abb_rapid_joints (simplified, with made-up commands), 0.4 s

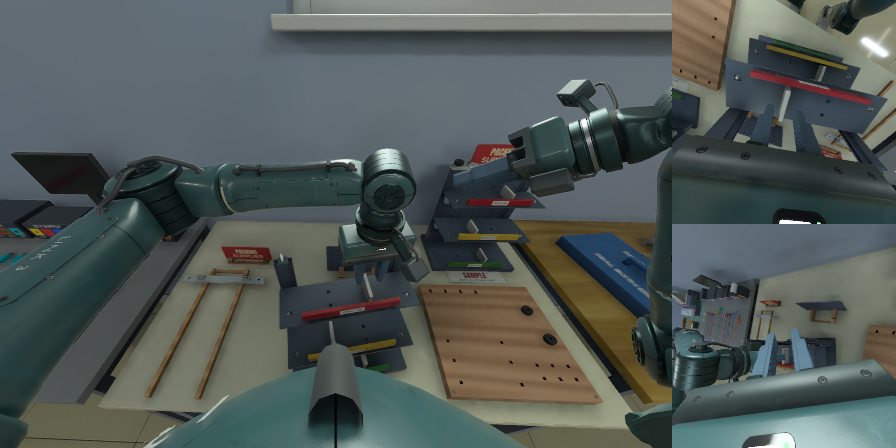R joints 42 45 0 125 86 -98 39, 426 -209 449, 46 61 -64, 35 -79 -50, 20. L joints 86 5 -84 100 85 -97 -75, 363 -62 286, 4 0 -100, -18 98 0, 28. Torso joints 494. Base. Head 0 42. Camera 113 0 640, 74 0 -67, 0 -100 0
T_ROB_R: MoveAbsJ [41.8,44.7,-0.3,125.2,86.3,-98.1,39.5], v10, fine, tool0;
T_ROB_R: g_MoveTo 20.2;
T_ROB_L: MoveAbsJ [86.3,5.0,-84.1,100.2,85.1,-96.5,-75.1], v10, fine, tool0;
T_ROB_L: g_MoveTo 28.1;
Set_torso [493.7];
Set_base [0.0,0.0,0.0];
Set_head [-0.1,42.0];

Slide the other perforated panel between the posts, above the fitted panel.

T_ROB_R: MoveAbsJ [42.8,44.7,-0.6,124.9,86.6,-98.4,39.9], v10, fine, tool0;
T_ROB_L: MoveAbsJ [89.1,7.9,-80.8,95.1,89.8,-96.3,-69.7], v150, fine, tool0;
Set_torso [489.5];
